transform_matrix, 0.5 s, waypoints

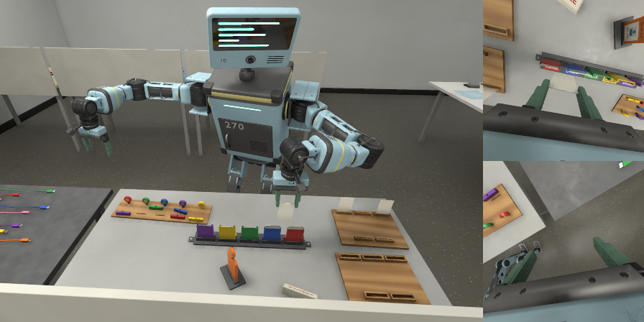R 407 -603 198, 0 0 -100, 1 -100 0, 110. L 465 280 202, 2 1 -100, 28 -96 0, 53. Base. Camera 1147 351 816, -79 -28 -55, -34 94 1
right matrix: 1.000 0.011 0.004 0.407 0.011 -1.000 -0.003 -0.603 0.004 0.003 -1.000 0.198; gripper: 0.110
left matrix: 0.959 0.283 0.016 0.465 0.283 -0.959 0.006 0.280 0.017 -0.001 -1.000 0.202; gripper: 0.053
base: 0.000 0.000 0.000

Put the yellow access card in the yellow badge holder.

right matrix: 1.000 0.011 0.004 0.407 0.011 -1.000 -0.002 -0.603 0.004 0.002 -1.000 0.197
left matrix: 0.956 0.292 0.007 0.531 0.292 -0.956 0.003 0.096 0.007 -0.001 -1.000 0.203; gripper: 0.049
